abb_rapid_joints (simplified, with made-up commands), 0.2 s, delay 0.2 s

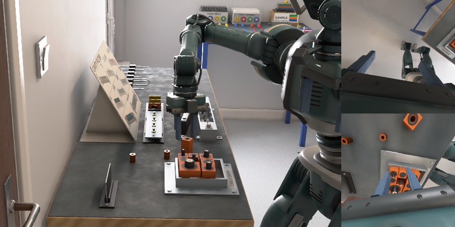R joints 104 63 -112 128 -88 72 -30, 355 -215 108, 2 13 -99, -100 -6 -3, 39. L joints 6 121 26 123 -47 96 -138, 283 305 346, 0 0 -100, 0 -100 0, 110. Torso joints 415. Base. Camera 931 1109 696, -35 -87 -34, -93 36 3
T_ROB_R: MoveAbsJ [104.3,63.4,-111.7,128.2,-87.9,71.9,-30.4], v10, fine, tool0;
T_ROB_R: g_MoveTo 38.9;
T_ROB_L: MoveAbsJ [5.5,120.5,26.3,123.2,-46.9,96.5,-138.4], v10, fine, tool0;
T_ROB_L: g_MoveTo 110.0;
Set_torso [415.1];
Set_base [0.0,0.0,0.0];

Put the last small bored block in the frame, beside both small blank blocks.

T_ROB_R: MoveAbsJ [104.3,76.2,-113.7,132.6,-92.3,78.9,-66.3], v300, fine, tool0;
T_ROB_R: g_MoveTo 43.9;
